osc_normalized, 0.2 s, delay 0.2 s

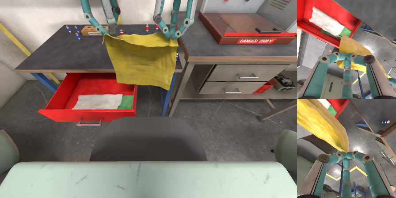R 423 -66 1047, 0 0 -100, 26 -97 0, 3, tips 0 -10 145, 7 3 143, -9 5 144. L 438 115 1046, 0 0 -100, 87 -50 0, 0, tips 0 8 144, 8 -6 144, -6 -1 142. Base. Head 0 55. Camera 97 0 1185, 57 0 -82, 0 -100 0

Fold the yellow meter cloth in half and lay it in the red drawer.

[0.000, 0.000, 0.000, 0.000, 0.000, 0.000, 1.00, 0.000, 0.000, 0.000, 0.000, 0.000, 0.000, 0.000, 0.000, 0.000, 0.000, 0.000, 0.000, 0.000, 0.000, 0.000, 1.00, 0.000, 0.000, 0.000, 0.000, 0.000, 0.000, 0.000, 0.000, 0.000, 0.000, 0.000, 0.000, 0.000, 0.000]
